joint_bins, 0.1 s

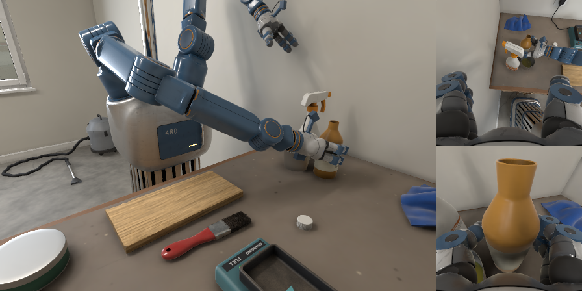R joints 8 100 46 60 43 14 -46, 605 243 989, 34 89 -29, 93 -36 0, 59, tips 0 -41 115, 16 40 117, -15 41 117. L joints 10 -27 -14 144 -14 15 77, 329 331 1272, 68 3 -73, 12 -99 7, 115, tips 0 72 116, 15 -71 117, -15 -71 117. Torso joints 338. Camera 910 -397 1262, -73 57 -38, 61 79 -1

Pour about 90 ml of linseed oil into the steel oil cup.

128 128 128 128 128 128 128 150 128 125 128 128 131 128 128 131 128 128 128 128 128 128 128 128 255 128 128 128 128 128 128 128 128 128 128
